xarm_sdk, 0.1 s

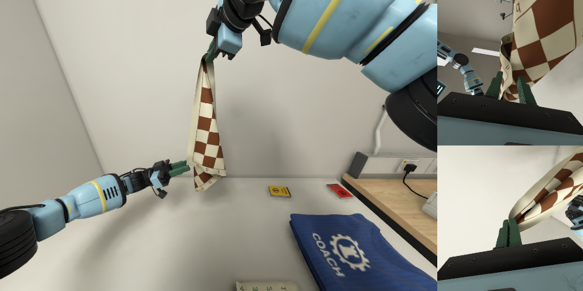R 632 25 1495, 75 46 -47, -52 -2 -85, 2. L 614 121 1139, 10 -95 30, 99 10 0, 32. Base. Head 0 25. Camera 147 0 1441, 91 0 -42, 0 -100 0
right.set_servo_cartesian([631.8, 24.8, 1495.4, -119.1, 13.1, -65.7])
right.set_gripper_position(15)
left.set_servo_cartesian([614.3, 120.5, 1139.5, 0.7, 72.8, -83.4])
left.set_gripper_position(246)
base.move(0.0, 0.0, 0.0)
head.move(0.0, 25.1)

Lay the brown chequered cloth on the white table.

right.set_servo_cartesian([631.7, 24.9, 1495.6, -119.0, 13.1, -65.7])
right.set_gripper_position(3)
left.set_servo_cartesian([615.3, 114.5, 1141.5, 0.7, 72.8, -83.4])
base.move(-0.2, -0.2, 0.0)
head.move(0.0, 25.2)
